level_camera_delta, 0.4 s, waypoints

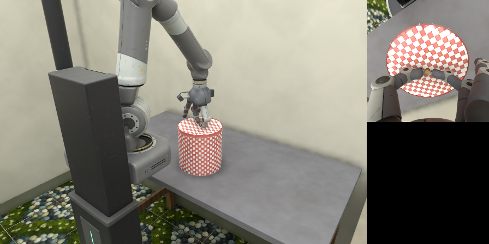R 59 512 1126, 0 100 0, -35 0 94, 18, tips 0 -22 157, 30 114 166, 0 19 159, -30 112 168. Base. Camera 718, -1 41 91, 100 3 0

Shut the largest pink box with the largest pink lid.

R509447493500500500527t500487501i500509492m500514501r500512490 B500500500
